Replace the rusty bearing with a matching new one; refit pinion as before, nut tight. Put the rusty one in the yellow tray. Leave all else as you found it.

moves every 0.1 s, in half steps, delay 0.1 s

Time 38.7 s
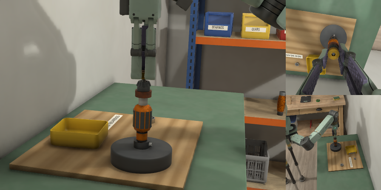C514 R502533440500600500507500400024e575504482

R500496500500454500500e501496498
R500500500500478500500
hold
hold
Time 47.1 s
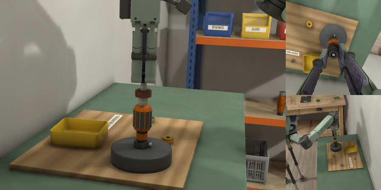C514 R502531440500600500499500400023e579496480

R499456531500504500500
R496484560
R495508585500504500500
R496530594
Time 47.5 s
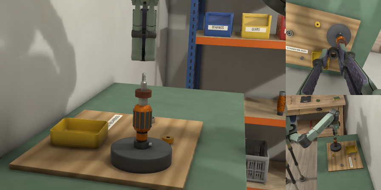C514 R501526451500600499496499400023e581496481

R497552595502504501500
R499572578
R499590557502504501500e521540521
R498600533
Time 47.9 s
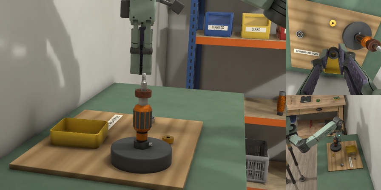C514 R501541468500600500494500400023e586505486

R500608516501502498500
R499608504500502500500
R500604500500504500500
R501590498
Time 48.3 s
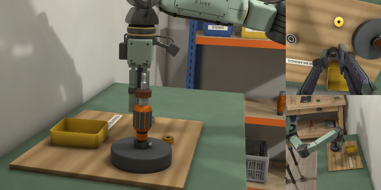C514 R501565471500600500492500400023e588516489

R501566498500502500500
R500542500
R500526500
R500514500
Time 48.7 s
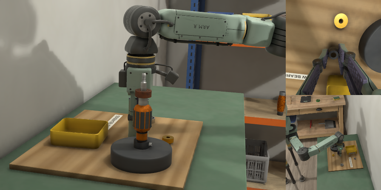C514 R501575471500600500491500400023e589521490

hold
hold
R500500500
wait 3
R500500500500500500523
hold
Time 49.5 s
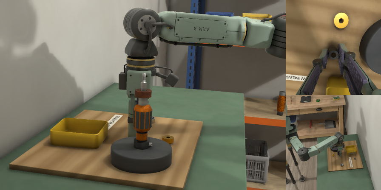C514 R501576471500600500491500400023e589521490

hold
hold
hold
hold
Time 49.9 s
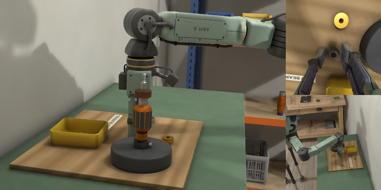C514 R501576471500600500491500400046e589521490

R500496500
R500488500
R500472500
R500448500
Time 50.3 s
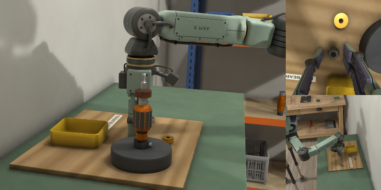C514 R501574471500600500491500400046e589520490

R500426500
R500408500
R500400500
R498398499
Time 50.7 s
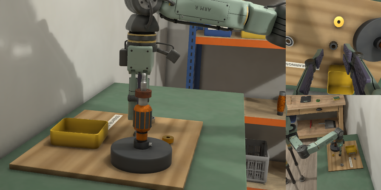C514 R501557470500600500491500400046e588511488

R500398494
R500402482
R500410463
R501424440
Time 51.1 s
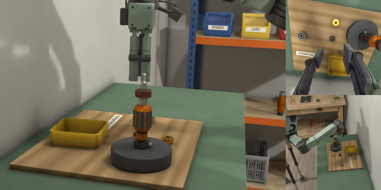C514 R501535468500600500491500400046e585500484

R504442422
R505466409
R503486410e483476483
R503504420
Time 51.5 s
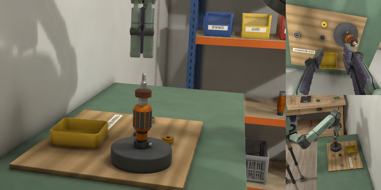C514 R502524450500600500491500400046e581493479

R503516442
R501522469
R499520489
hold
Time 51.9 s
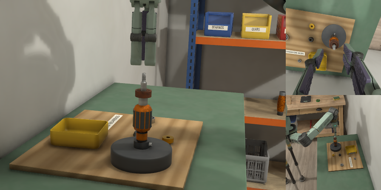C514 R502527440500600500491500400046e579494479

R500502500
hold
hold
R500508500
R500518500
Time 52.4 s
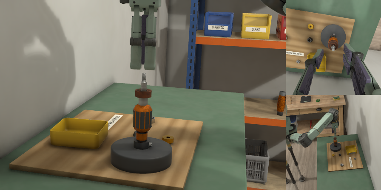C514 R502528439500600500491500400046e579494479

R500534500
R502544501
R502546501
R500542500
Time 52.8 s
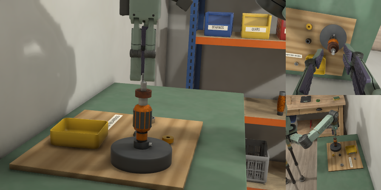C514 R502535439500600500491500400046e579497481

R498532499
R500522500
R500510500
R500502500
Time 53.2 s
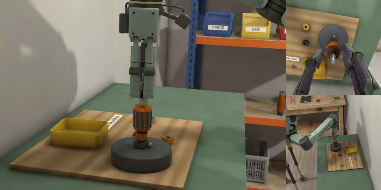C514 R502542440500600500491500400046e579501482

hold
hold
R500500500500500500474
hold
hold
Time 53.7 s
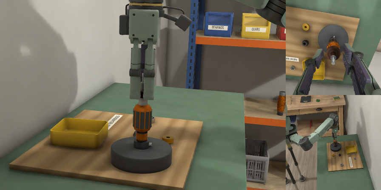C514 R502542439500600500491500400042e579501482

hold
hold
hold
hold
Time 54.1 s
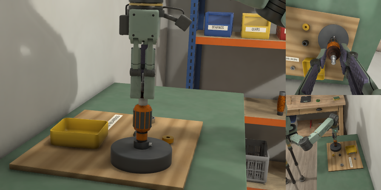C514 R502542440500600500491500400030e579501482

hold
hold
hold
R500496500500506500500
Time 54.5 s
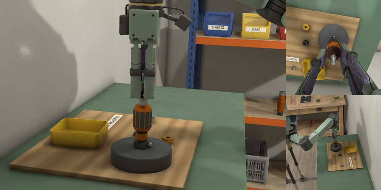C514 R502542440500600500491500400030e579501482

R500492500500518500500
R500488500500536500500e509476492
R500486500500554500500e512468489
R500484500502574501500e512466489
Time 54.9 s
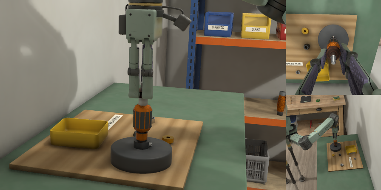C514 R502542440501600500467500406030e581497481

R500484500502594501500e504484495
R500482500500608500500e501494498
R500482500500612500500e500496497
R501484498502612501500e498500499
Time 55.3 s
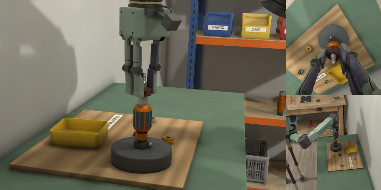C514 R502541440501600500416500445030e581496481

R501484498502612501500e503492497
R500484500500612500500e500494497
R500484500500612500500e500492497
R500484500500612500500e498498499
